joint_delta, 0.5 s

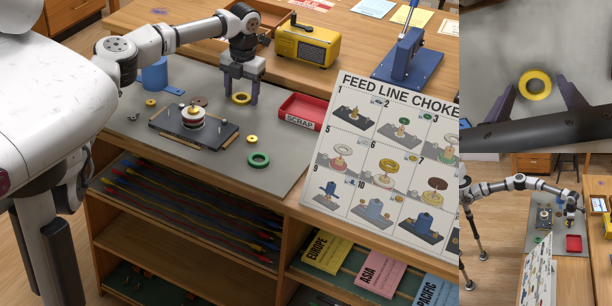R joints -32 95 97 51 82 87 -25, 916 80 28, 1 0 -100, 10 -99 0, 68. Torso joints 476. Base. Camera -223 -704 929, 64 46 -62, 59 -80 2

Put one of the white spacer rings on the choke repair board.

R499523490499489522501505 B500500500
